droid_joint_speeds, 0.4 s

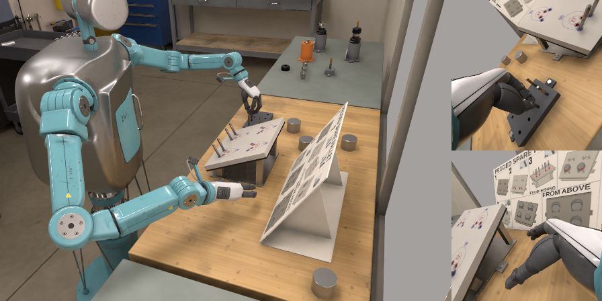R joints 14 51 -27 113 55 -30 65, 483 -174 917, 13 84 -53, 98 -19 -7, 96, tips 15 -12 123, 21 106 124, 4 106 125. L joints 50 54 -40 90 73 -63 -15, 552 320 929, 0 0 -100, -81 58 0, 0, tips 16 -40 124, 21 -49 125, 4 -54 126. Torso joints 322. Base. Camera 493 -1077 1620, -3 84 -53, 100 2 -3

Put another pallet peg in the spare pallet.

[0.00, 0.00, 0.00, 0.00, 0.00, 0.00, 0.00, 0.00, 0.000, 0.000, 0.000, 0.000, 0.000, 0.000, 0.000, 0.000, 0.000, 0.22, 0.03, 0.07, 0.39, -0.06, -0.27, 0.39, 1.00, 0.000, 0.000, 0.000, 0.000, 0.000, 0.000, 0.000, 0.000, 0.000, 0.000, 0.000, 0.000, 0.000]
